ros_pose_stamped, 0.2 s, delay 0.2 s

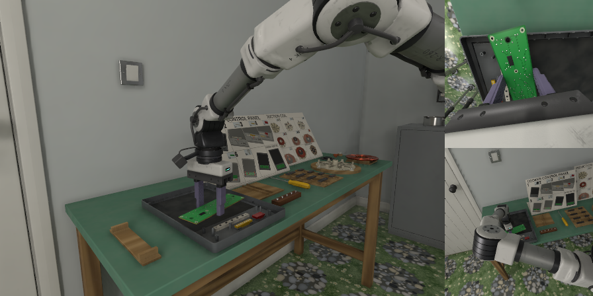R 780 53 52, 1 0 -100, 96 -27 1, 57. Base. Camera 529 595 299, 36 -92 -16, -93 -37 -2
pose: {position: {x: 0.7804, y: 0.0530, z: 0.0518}, orientation: {x: 0.796, y: 0.606, z: 0.002, w: 0.004}}
gripper: {position: 0.0568}
base: {forward: 0.0000, left: 0.0000, turn_left: 0.000}

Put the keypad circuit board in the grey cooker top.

pose: {position: {x: 0.7653, y: 0.0319, z: 0.0518}, orientation: {x: 0.850, y: 0.527, z: -0.002, w: 0.004}}
gripper: {position: 0.0469}
base: {forward: -0.0001, left: 0.0002, turn_left: 0.000}
